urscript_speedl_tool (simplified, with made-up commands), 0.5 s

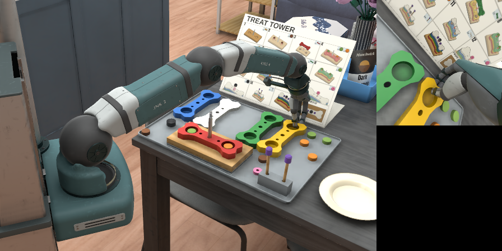R 375 807 1288, -1 96 -27, 58 23 78, 8, tips 16 36 124, 23 59 125, 6 59 125. Base. Camera 834, 1 54 84, 100 -2 0

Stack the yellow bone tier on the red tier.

speedl(in_tool([0.039, -0.093, -0.128, -0.02, -0.02, -0.05]), a=5)
rq_move(255)
set_thumb([0.000, 0.000, 0.000])
set_index([0.000, 0.000, 0.000])
set_middle([0.000, 0.000, 0.000])
set_base([0.000, 0.000, 0.000])
